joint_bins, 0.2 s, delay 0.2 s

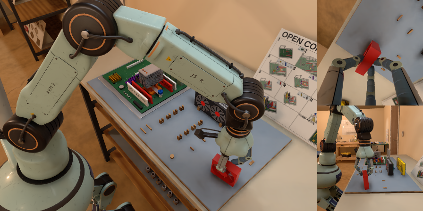R joints 48 26 90 9 57 -64, 345 -389 90, 0 0 -100, 98 20 0, 21, tips 0 -25 147, 10 11 145, -13 10 144. Torso joints 208. Base. Camera -37 -581 726, 42 56 -71, 78 -63 -4

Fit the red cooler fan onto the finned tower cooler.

128 127 127 128 130 128 11 128 128 128 128 128 128 128 127 128 128 128 128 128
